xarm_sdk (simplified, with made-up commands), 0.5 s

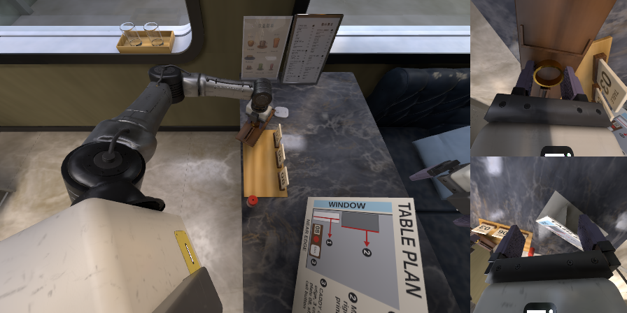R 599 -122 1080, 23 -2 -97, -7 -100 0, 94. L 503 383 818, 0 0 -100, 47 -88 0, 48. Base. Camera 191 51 1414, 21 35 -91, 86 -51 0
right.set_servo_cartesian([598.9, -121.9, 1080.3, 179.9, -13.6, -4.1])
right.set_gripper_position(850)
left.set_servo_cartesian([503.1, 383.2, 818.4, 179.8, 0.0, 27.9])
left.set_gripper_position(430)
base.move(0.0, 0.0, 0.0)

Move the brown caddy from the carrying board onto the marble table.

right.set_servo_cartesian([599.0, -121.9, 1080.4, 179.9, -13.6, -4.1])
left.set_servo_cartesian([533.2, 442.2, 822.1, 180.2, -0.2, -19.1])
left.set_gripper_position(344)
